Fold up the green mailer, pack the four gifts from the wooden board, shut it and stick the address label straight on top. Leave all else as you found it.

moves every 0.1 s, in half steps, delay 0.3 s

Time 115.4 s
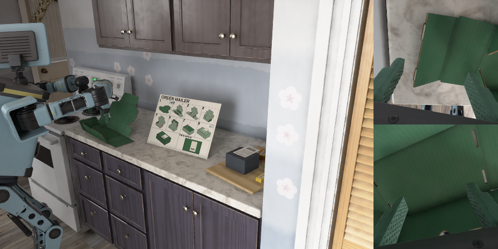C520 R368671734495600504547506412071e383610657 L326671780504600496566495425080e249631796

R556504460513580527472 L559502433
R553512472517578527500 L555510438502500502500
R553522480521576529500 L540544456502500502500
R555526488525572529500 L521576477
R558536507527560525500e504538446 L508592492
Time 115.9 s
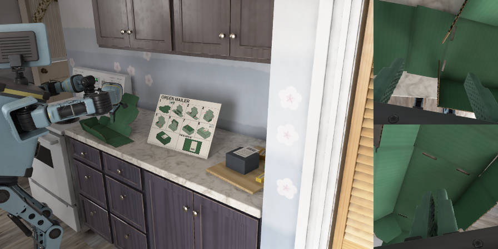C520 R383669721482596523471517406000e392612632 L341669764501600499566499425080e269629790

R565542527529544519500e501542474 L502590498
R570552547532528511500 L500572500
R568554557532518507500 L500552502
R542534540520508503500 L500540502
L498538500
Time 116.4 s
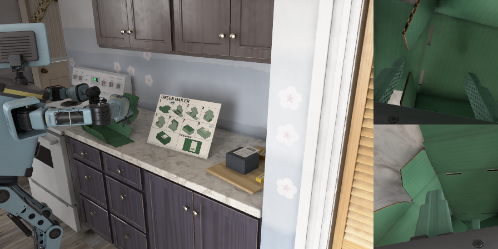C520 R399677721483582555420521444000e395622615 L346687757500600500566500425080e275638785

R500502504502500498500 L498532500
hold
hold
hold
hold
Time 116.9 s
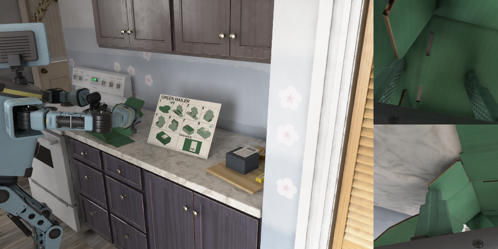C520 R408684728486572568415526455000e394631618 L347694757500600502566501425080e275641785

hold
R504500504
hold
R504500504
hold
hold
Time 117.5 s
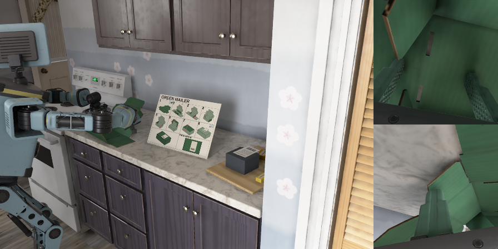C520 R408684728486572568415526455000e394631618 L347694757500600502566501425080e275641785

R521496481496500490500
R540492462495502482500
R549508480495504480500
R543528514495504486500
R514534541500498506500
R484528545507490524500
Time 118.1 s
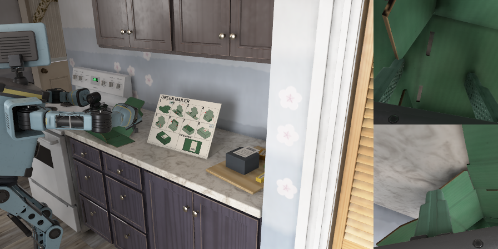C520 R413683723493574567417533455000e394629615 L347694757500600502566501425080e275641785

R461516514507492522500
R449506478502496510500
R440504459e504482446
R428520457494496504500
R425516481492492506500
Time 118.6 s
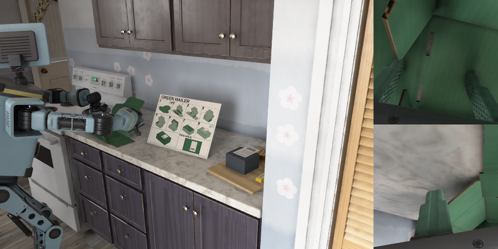C520 R412688729485571568416527453000e393635622 L347694757499600501566501425080e275641785

R426504507488490503516
R429506531478492495500
R440504545471494485534
R452498550475498481500
R460494550483500481500
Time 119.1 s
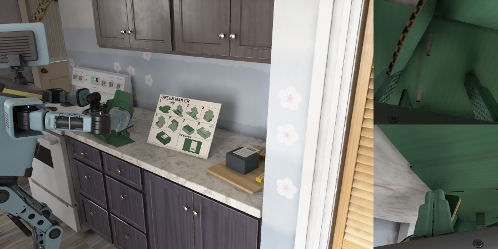C520 R393689723480576562418522447007e394631614 L347694757500600502566501425080e275641785

R474496535490500490500
R498500510498500498466e498490510
R531506471511500513500e508516448
R555508438523498523500e513542398
R552506408517498523500e507538384
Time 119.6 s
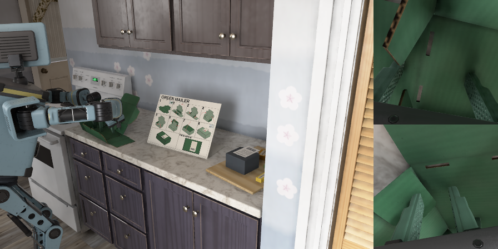C520 R383688733490587548422523442034e393622633 L347694757500600502566501425080e275641784

R531498395501494514500e501512396
R501496388482488507500
R479502385466484502500
R457504394468486501500
R440506409478490501500
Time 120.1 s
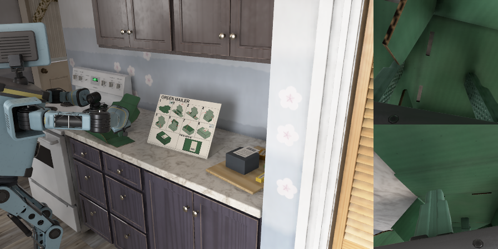C520 R392688712476581554420516442000e394628610 L347694757500600502566501425080e275641785

R429506431484494503500e490488454
R430506457488496501500e495488478
R452504502e503494512
R478504539e510500542
R511502557e512500555
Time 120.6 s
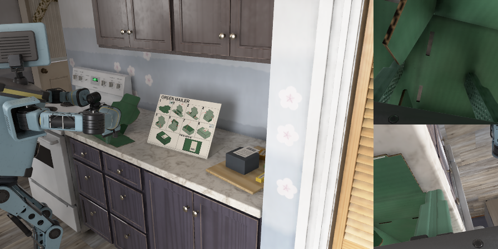C520 R376689687471589534426502433000e392623595 L347694757500600502566501425080e275641785

R537504558e510502554
R541504560496500500500e507502562
R529506565492498498500e505500572
R511508571492498496500e502498580
R493508570492500496500e500496580
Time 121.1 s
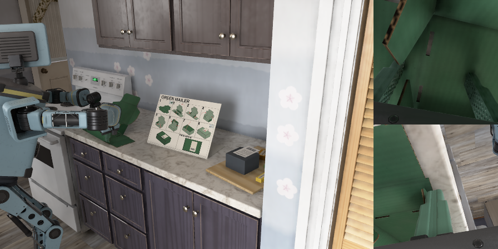C520 R377688697471590532427501432000e394622603 L347694757500600502566501425080e275641785

R475504563492500500500e497496572
R460502552494498502500
R446500536498498502500
R441502519
R462502508500500502500
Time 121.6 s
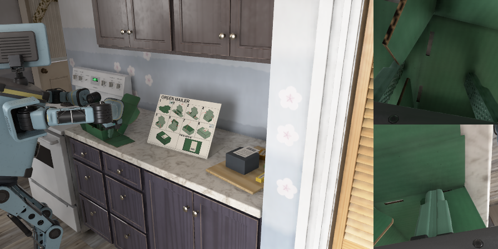C520 R375689714472593525427497431000e394622624 L347694757500600502566501425080e275641785

R494502502
R538502494500500500500
R573502481502498496530
R580500468504488492500
R570498459507470484500
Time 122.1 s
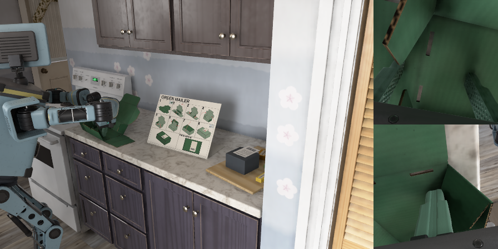C520 R367689717471593524428496431000e393622630 L347694757500600502566501425080e275641785

R564496467507446474500e501488474
R563494477507426468520e500486494
R557496479505416470500e500490500
R551500472501412474500
R549498470499412476500
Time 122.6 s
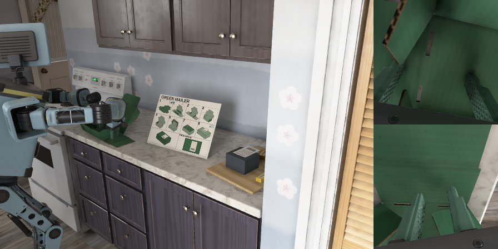C520 R386688708478595522453509412037e394621621 L347694757500600502566501425080e275641785

R547500468499412478500
R545502468499412478500
R543504470499418478500e500492490
R533518479499442484500
R521532489498468492500
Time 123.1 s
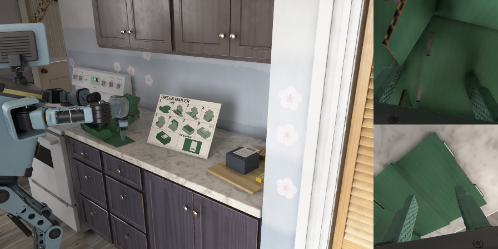C520 R399687700488599509535513407050e394620620 L347694757500600502566501425080e275641785

R510528496
hold
R502502502500500500500
hold
R500504502
